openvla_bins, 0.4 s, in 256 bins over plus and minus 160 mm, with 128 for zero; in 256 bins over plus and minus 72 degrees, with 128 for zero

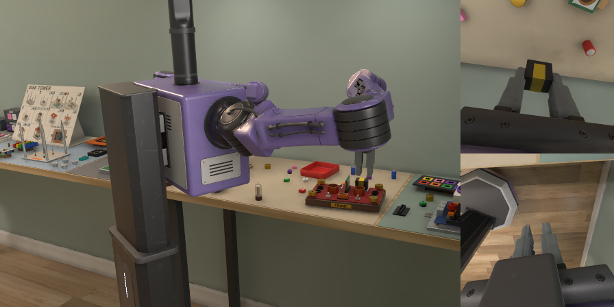R 340 43 1290, 5 96 28, 92 6 -39, 16. L 142 -54 1994, 21 84 50, -83 -11 54, 35. Base. Camera 600, -5 -96 -28

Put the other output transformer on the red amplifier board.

128 128 128 128 128 128 43 161 140 60 128 125 127 69 128 128 128
